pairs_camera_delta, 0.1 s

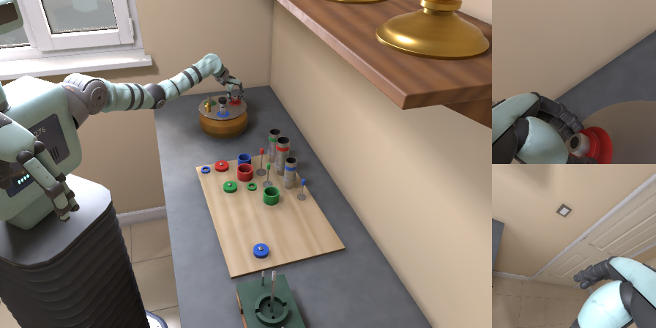R -236 33 423, 0 79 62, 91 26 -33, 81, tips 13 -10 103, 18 89 104, 3 90 105. L -47 -284 1629, 0 79 61, -82 35 -45, 29, tips 12 -18 105, 20 -60 105, 5 -60 105. Base. Camera 920, 0 -79 -62

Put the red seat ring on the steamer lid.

R: position x=+0 y=+0 z=+0 rotation rx=+0.1 ry=+0.0 rz=+0.0 | L: position x=-1 y=+7 z=+5 rotation rx=+0.0 ry=+0.0 rz=-0.1 grip=-15 thumb thumb_x=+1 thumb_y=-8 thumb_z=-1 index index_x=+0 index_y=+4 index_z=+0 middle middle_x=+0 middle_y=+4 middle_z=+0 | base forward=+0 left=+0 turn_left=+0.0
